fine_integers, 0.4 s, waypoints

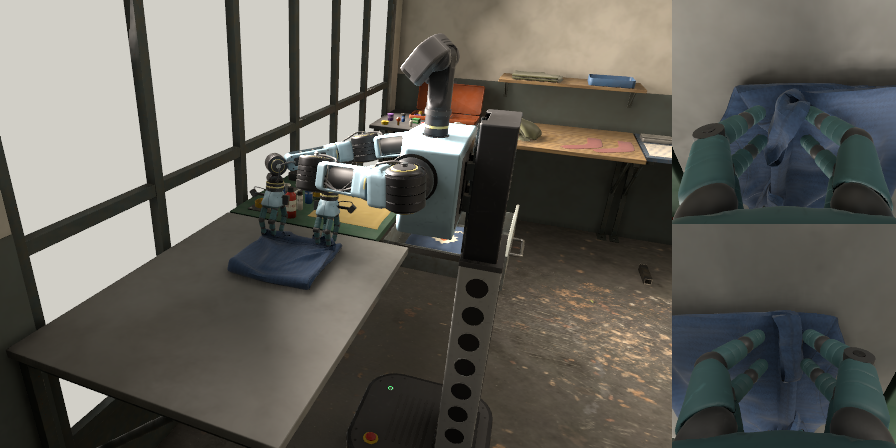R 585 -115 789, 0 15 -99, -2 -99 -15, 38, tips 19 -27 131, 19 27 131, -19 27 131, -19 -27 131. L 391 -114 789, 0 16 -99, -2 99 16, 38, tips 18 27 131, 19 -27 131, -19 -27 131, -19 27 131. Base. Camera -151 1304 1512, 31 -86 -40, -94 -35 3
58506,-11450,78917,-29905,230,-50,3850,1896,-2735,13107,1857,2735,13116,-1857,2686,13118,-1857,-2676,13089,39075,-11362,78875,353,-31302,-2462,3783,1826,2720,13116,1857,-2683,13097,-1857,-2700,13113,-1857,2744,13126,0,0,0

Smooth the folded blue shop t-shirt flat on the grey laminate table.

58408,-12592,78758,-30248,238,6,4973,1896,-3330,13118,1857,3395,13120,-1857,3406,13124,-1857,-3373,13097,39119,-12444,78765,362,-31360,-1912,4980,1826,3329,13119,1857,-3392,13114,-1857,-3402,13117,-1857,3424,13126,1,5,-1
